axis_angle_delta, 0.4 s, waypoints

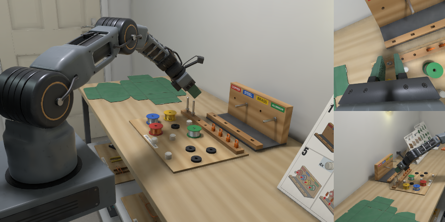R 711 274 931, 64 -23 -74, -35 -94 -1, 24. Base. Camera -59 -633 1314, 53 76 -37, 82 -57 2

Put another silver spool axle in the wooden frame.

position: -0.2 1.1 -1.0; rotation: 0.01 0.96 0.26 2.9
base: 0.0 0.0 0.0
